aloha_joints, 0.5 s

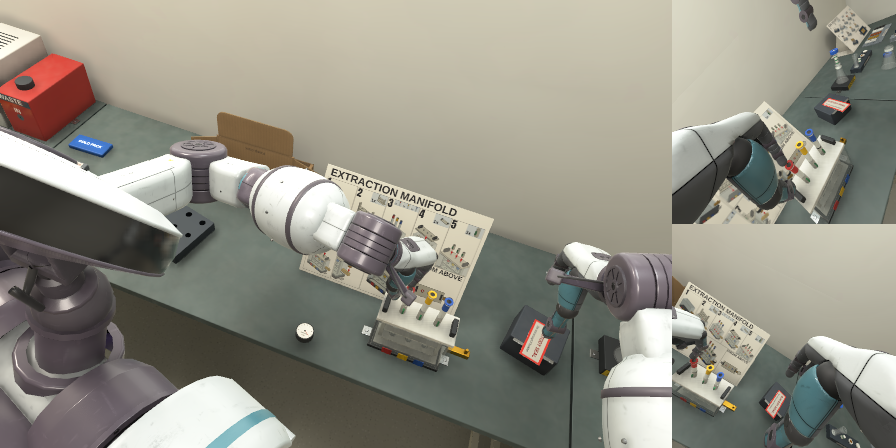R joints 83 78 -46 115 82 -73 18, 636 -404 417, 0 0 -100, 95 31 0, 59, tips 22 3 153, 21 113 155, 9 54 93. L joints 86 15 -73 117 32 -101 73, 595 -169 266, 5 -1 -100, -98 21 -5, 14, tips 22 -34 153, 23 -83 155, 9 -54 92. Torso joints 503. Camera 39 -313 1063, 56 33 -76, 61 -78 11
[1.496, 0.256, -1.279, 2.043, 0.563, -1.761, 1.274, 0.12, 0.022, -0.034, 0.153, 0.023, -0.083, 0.155, 0.009, -0.054, 0.092, 1.453, 1.362, -0.803, 2.015, 1.426, -1.280, 0.308, 0.50, 0.022, 0.003, 0.153, 0.021, 0.113, 0.155, 0.009, 0.054, 0.093, 0.503]

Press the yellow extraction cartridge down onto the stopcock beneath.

[1.503, 0.211, -1.280, 1.987, 0.557, -1.753, 1.265, 0.11, 0.022, -0.034, 0.153, 0.023, -0.082, 0.155, 0.009, -0.054, 0.092, 1.453, 1.362, -0.803, 2.015, 1.425, -1.279, 0.308, 0.50, 0.022, 0.003, 0.153, 0.021, 0.113, 0.155, 0.009, 0.054, 0.092, 0.503]
